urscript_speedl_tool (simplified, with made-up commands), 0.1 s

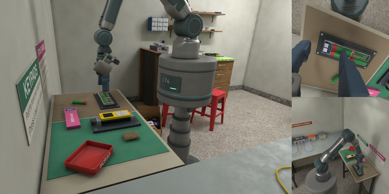R -194 299 926, 1 100 -1, 44 -1 -90, 77. Base. Camera 351, 1 34 94, 100 -3 0

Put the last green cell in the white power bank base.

speedl(in_tool([-0.135, 0.049, -0.034, -0.25, 0.06, -1.22]), a=5)
rq_move(38)
set_base([0.000, 0.000, 0.00])
